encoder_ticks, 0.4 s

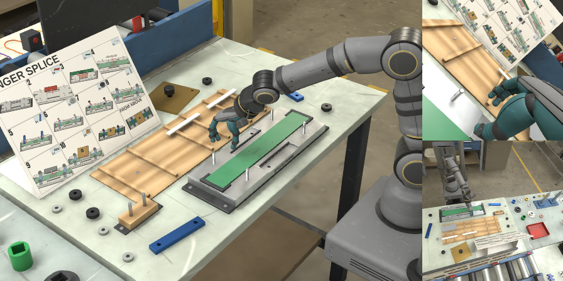R joints -21 8 0 112 -23 26 39, 497 148 61, -1 4 -100, 100 1 -1, 43, tips 13 15 105, 20 73 106, 5 68 105. Torso joints 427. Base. Camera -285 1113 953, 53 -62 -58, -77 -64 -2
1811,2142,2047,3323,1782,2347,2489,43,13,15,105,20,73,106,5,68,105,427,0,0,2048

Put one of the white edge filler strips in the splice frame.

1949,2407,2083,2949,1894,2425,2273,27,13,20,105,20,59,106,5,58,106,427,0,0,2048
